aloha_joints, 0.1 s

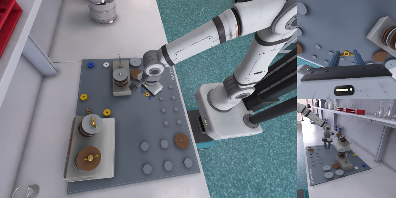R joints 2 16 112 0 52 -38, 524 -14 135, 1 0 -100, 59 -81 1, 43. Torso joints 472. Base. Camera 618 296 710, -15 -44 -89, -99 13 10
[0.029, 0.283, 1.949, -0.003, 0.904, -0.655, 0.39, 0.472, 0.000, 0.000, 0.000]

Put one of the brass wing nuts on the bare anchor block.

[0.095, 0.336, 1.794, -0.002, 1.006, -0.731, 0.29, 0.472, 0.000, 0.000, 0.000]
